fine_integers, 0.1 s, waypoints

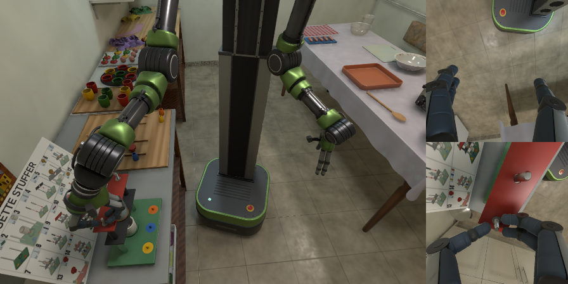R 732 -248 222, 0 -1 -100, -74 67 -1, 16, tips 0 -18 129, 12 15 131, -12 15 130. L 171 390 24, 0 0 -100, -100 0 0, 126, tips 0 75 145, 12 -74 147, -12 -74 147. Base. Camera 941 119 809, -69 -19 -70, -25 97 -2
73177,-24814,22200,12782,-28636,140,1571,0,-1812,12909,1152,1477,13110,-1151,1462,13043,17076,39025,2396,22242,-22175,32,12610,0,7518,14543,1151,-7408,14653,-1152,-7408,14653,0,0,0

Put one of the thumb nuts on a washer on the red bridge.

73194,-24827,25184,12776,-28633,123,1408,0,-1779,12912,1151,1489,13102,-1152,1442,13034,17011,38932,2448,22246,-22180,25,12610,0,7520,14542,1152,-7410,14652,-1152,-7410,14652,9,1,0
